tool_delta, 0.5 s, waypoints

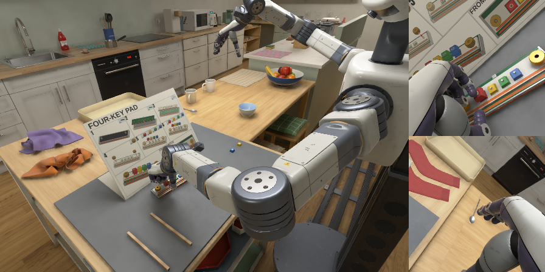R 94 231 1065, 0 100 0, -83 0 56, 96, tips 15 -12 123, 21 106 124, 4 106 125, -13 107 122, -28 104 102. L -150 589 615, 0 100 0, 68 0 -73, 11, tips 18 -28 106, 18 -65 107, 7 -44 74, -10 -40 66, -21 -39 59. Base. Camera 633, -1 53 85, 100 3 0

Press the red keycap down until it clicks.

R500500500500500500500 L500502519499500500501t500500500i500500501m500500500r500500499l500500500 B500501500
